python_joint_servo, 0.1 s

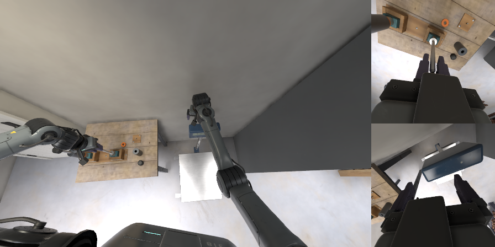R joints 28 -12 -22 62 2 -93 23, 552 -12 203, 0 0 -100, 0 -100 0, 94. L joints -15 95 -24 114 -52 -11 135, 278 493 248, 0 0 -100, 42 -91 0, 22. Torso joints 618. Base. Camera 215 8 965, 36 5 -93, 15 -99 0
right.servo_j([0.497, -0.216, -0.380, 1.080, 0.033, -1.619, 0.401])
right.gripper.move(0.094)
left.servo_j([-0.257, 1.652, -0.413, 1.997, -0.916, -0.190, 2.363])
left.gripper.move(0.022)
torso.move(0.618)
base.move(0.000, 0.000, 0.000)

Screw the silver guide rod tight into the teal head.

left.servo_j([-0.256, 1.647, -0.407, 1.993, -0.923, -0.190, 2.334])
left.gripper.move(0.000)
